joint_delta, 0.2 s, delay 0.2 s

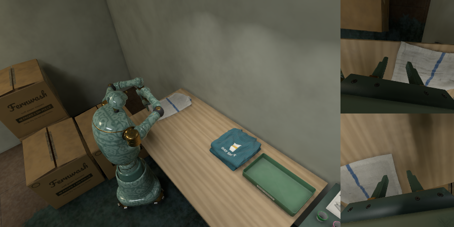R joints 98 -17 -83 70 122 -119 46, 434 158 155, 5 -1 -100, -99 16 -5, 50. L joints 89 67 -73 109 126 -117 -19, 475 354 152, 4 -1 -100, 99 -16 4, 50. Torso joints 266. Base. Camera -132 -1281 1428, 35 66 -67, 81 -57 -14

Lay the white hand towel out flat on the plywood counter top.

R434505486462414542432500 L432470501464409573452500 B500500500
